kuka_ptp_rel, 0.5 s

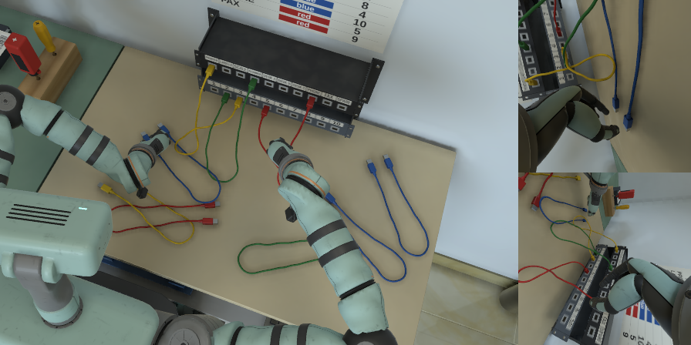R joints 116 101 -86 122 106 -50 -17, 532 -274 244, 63 -24 -74, 35 94 0, 14, tips 13 21 105, 13 58 106, 5 37 62. L joints 111 42 -105 117 69 -104 94, 545 94 45, 43 61 -66, -82 57 0, 13, tips 13 -21 104, 13 -58 105, 6 -36 62. Torso joints 177. Base. Camera 23 -345 1219, 41 11 -91, 33 -94 3

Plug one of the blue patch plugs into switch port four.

R: PTP_REL {A1 -0.19, A2 -0.03, A3 -0.11, A4 0.02, A5 -0.21, A6 0.24, A7 -0.03}
R: GRIP(13.7)
L: PTP_REL {A1 -3.41, A2 0.13, A3 -2.52, A4 -1.75, A5 -6.17, A6 3.33, A7 -0.61}
L: GRIP(10.1)
L: SET_thumb({thumb_x -0.4, thumb_y -3.1, thumb_z 0.0})
L: SET_index({index_x 0.1, index_y 2.8, index_z 0.0})
SET_torso({t1 0.9})
